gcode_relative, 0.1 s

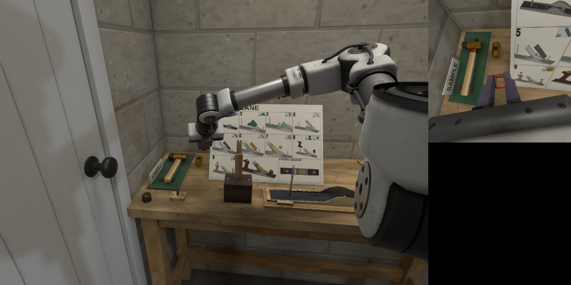R 839 -117 972, 59 -28 -76, -43 -90 0, 18. Base. Camera 208 273 1294, 76 -52 -39, -57 -82 -1

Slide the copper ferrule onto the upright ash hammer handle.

G91 G1 X-5.1 Y-0.1 Z6.0 A-0.3 B-0.2 C4.0 S0.3
